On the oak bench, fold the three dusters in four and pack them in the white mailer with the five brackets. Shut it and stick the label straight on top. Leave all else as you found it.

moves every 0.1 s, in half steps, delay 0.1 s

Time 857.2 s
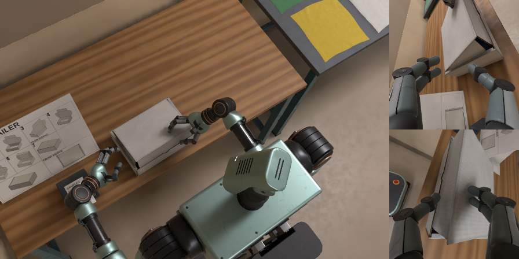C568 R507884401430569479435453560049t500467645i512532646m488534647e593848347 L452874374543550575524574437049t500533645i512468647m488468646e471842264

R505500496494500494500
R505502496491500490500m500493499
R505504496490500489500m500492499
R504504494487500487500
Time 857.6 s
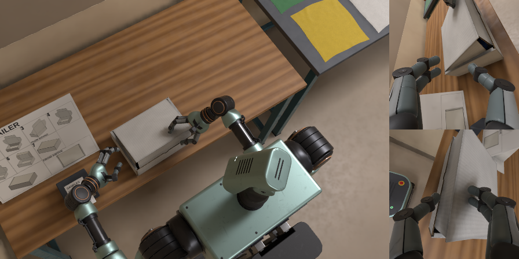C568 R508884400434571476433459562049t500467645i512532646m488533647e592848349 L452874374543550575524574437049t500533645i512468647m488468646e471842264

R504506494490500489500
R505508496493500492500
R505510496494500494500m500494498
R505510496494500496500
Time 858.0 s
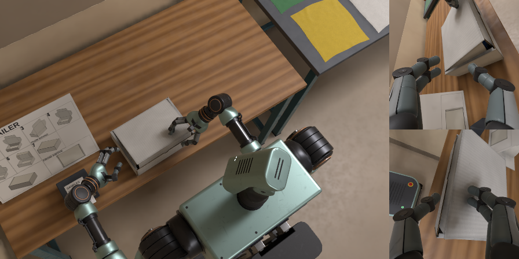C568 R508886400439574471431468565048t500467645i512532646m488531647e590848351 L452874374543550575524574437049t500533645i512468647m488468646e471842264

R503510497494500496500
R503510497496500495500m500497499
R503512497497500497500m500498500
R503512497497500497500m500499500
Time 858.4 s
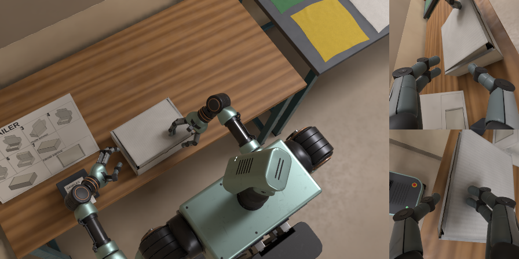C568 R509888399441575469430472566047t500467645i512532646m488529646e589847352 L452874374543550575524574437049t500533645i512468647m488468646e471841264

R503512497m500500501
R503512497
R503512497m500501500
R501510497m500501500
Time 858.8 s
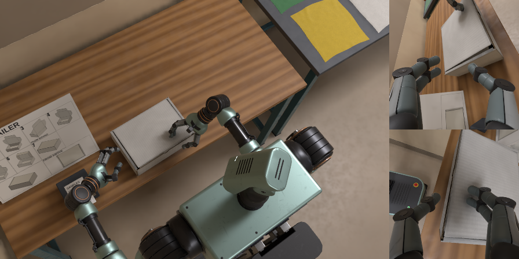C568 R509891399442575468430473566047t500467645i512532646m488530646e589847352 L452874374543550575524574437049t500533645i512468647m488468646e471842264

R502508499499500498500
R502506499
R502504499m500501500
hold
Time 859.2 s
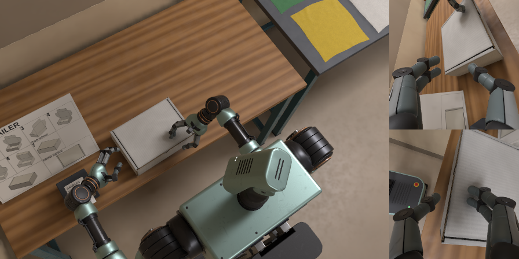C568 R509892398442575468429474566047t500467645i512532646m488530646e589847352 L452874374543550575524574437049t500533645i512468647m488468646e471842264

hold
Rm500502501
hold
hold
R500500500m500502501
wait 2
R502502499
R502504499
R502504499
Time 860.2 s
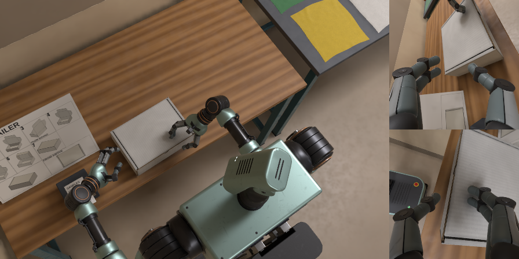C568 R509893399442575468429474566048t500467645i512532646m488532647e589847352 L452874374543550575524574437049t500533645i512468647m488468646e471842264

R500504500m500502500
hold
R502502499
R502504499
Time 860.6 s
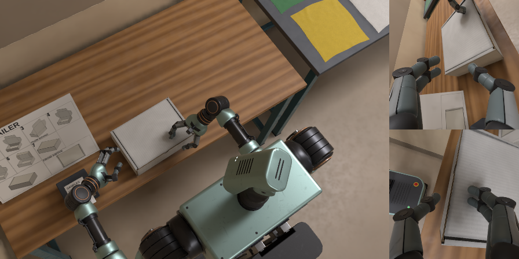C568 R509894399442575468429474566048t500467645i512532646m488532646e588847352 L452874374543550575524574437049t500533645i512468647m488468646e471842264

hold
R502498499500500500500
hold
Rm500501501
hold
Rm500499500
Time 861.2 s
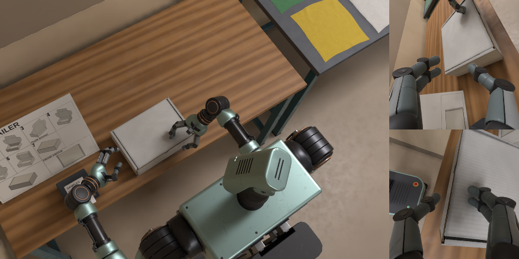C568 R509894399442575468429474566049t500467645i512532646m488533647e589847352 L452874374543550575524574437049t500533645i512468647m488468646e471842264

hold
hold
hold
hold
Rm500499500
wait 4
Rm500498499
hold
hold
Rm500499500
hold
hold
hold
Rm500500501
hold
hold
Rm500501500
Rm500501500
hold
Rm500501500
R502498499
R502494499m500502500
R500492500
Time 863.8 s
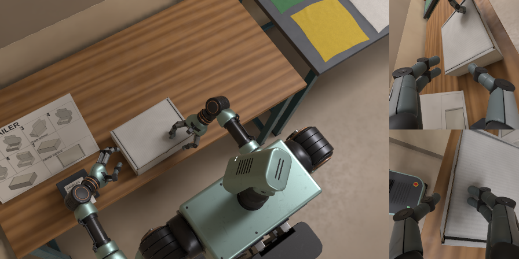C568 R509893399442575468429474566048t500467645i512532646m488532647e589847352 L452874374543550575524574437049t500533645i512468647m488468646e471842264

R499492498m500501500
R501492497m500499500
R504492499m500499500
R502490499
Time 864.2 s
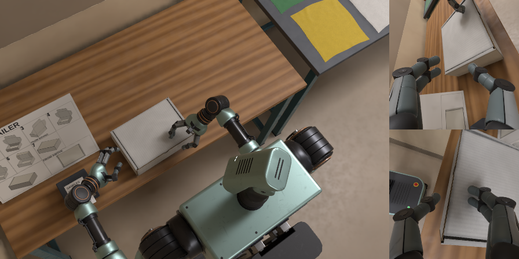C568 R509892398442575468429474566048t500467645i512532646m488533647e588847352 L452874374543550575524574437049t500533645i512468647m488468646e471842264

R502490499
R502490499
R502492499
R502492499
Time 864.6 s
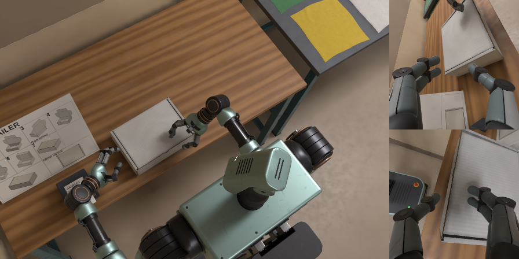C568 R509891399442575468429474566048t500467645i512532646m488532647e589847352 L452874374543550575524574437049t500533645i512468647m488468646e471842264

hold
hold
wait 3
R502494499t500506500i500494500m500493500 L500498494503500501500t500493500i500507500m500506500
R500490500t500512500i500489500m500488500 L498498488503498503500t500497500i500501500m500501500
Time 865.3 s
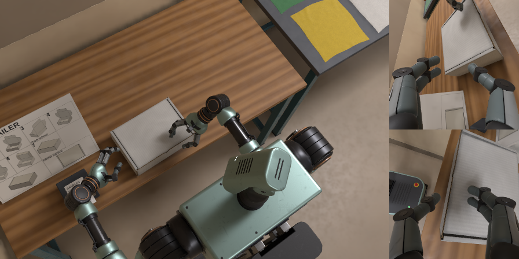C568 R509890399442575468429474566048t500467645i512532646m488532647e588847352 L452874374543550575524574437048t500533645i512468647m488468646e471841263

R499482503i500489500m500488500 L496500476508496504500t500492498i500506499m500506499
R497476503t500512500i500489500m500488500 L493502465511494507500t500497500i500503500m500503500
R496470506t500505500i500496500m500496500 L488504456513492508500t500496500i500505500m500504500
R496466508t500507498i500495499m500494498 L486506450516490510500t500497501i500504501m500504501
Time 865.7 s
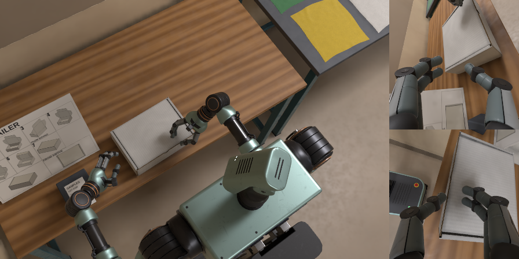C568 R509886399442575468429474566021t500481645i512519646m488518647e587847353 L450875369538547579523579443036t500526645i512473646m488474646e470838254

R495466510t500502500i500498500m500497500 L486506450516490510500t500496500i500505500
R496468512t500504500i500496500m500496500 L484508452516490510500t500497500m500504500
R494468513498500501500t500502501i500497501 L483508453516492510500t500490497i500508498m500508498
R494470515t500502500i500499500 L483510453516492510500t500499500i500501500m500502500
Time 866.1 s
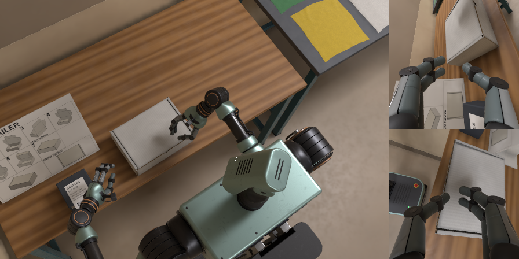C568 R507879402442575468430474566013t500485645i512516646m488514646e585847356 L446876359530540587521586453028t500523645i512478647m488478647e469832241

R492472515496504499500t500512495i500491496m500490496 L483512453516490510500t500493498i500506498m500505498
R492474513494506500500t500500501i500498500m500499500 L483512453515490508500t500504502i500498501m500498501
R492474515492506501500t500504498i500496499m500497499 L479514450513490508500
R493474517492506501500t500494502i500503502m500504502 L479514450514490510500
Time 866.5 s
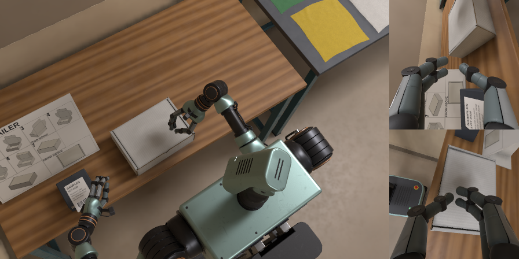C568 R505874404442574467431476568001t500492643i512510644m488509645e584846359 L442879350523533592519591463019t500518644i512482645m488482645e469828235

R491474518492506501500t500496501i500502501 L477516451514490510500
R492474520492506501500t500496502 L477518451513492508500
R492476520492506501500 L478520452513492508500
R490474522492506501500 L478522452513490508500
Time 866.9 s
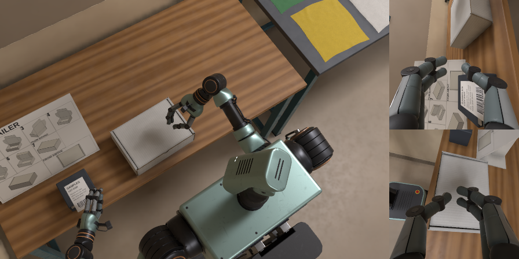C568 R503869409440572465434480573010t500486645i512513646m488512646e582844366 L436883339514524596515595474026t500522646i512479647m488479647e469824231

R490476522492506501500m500501500 L479524454514490510500
R490478522492506501500 L478524459514492510500
R489478525492506501500 L478526465511492509500
R488478527492506501500 L477528470513490508500
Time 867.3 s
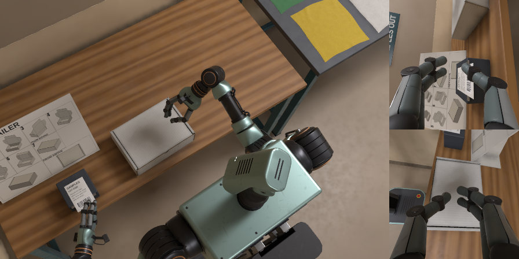C568 R501865413438570464437484576010t500486646i512513646m488513646e581843371 L431887330507516598510598483026t500522646i512479647m488479647e471826232

R488478527494506500500 L479530475513490508500
R488480527494506500500 L480528483514492510500
R489484525494506500500 L482530489514494510500
R490486522494504500500 L485528494511494509500
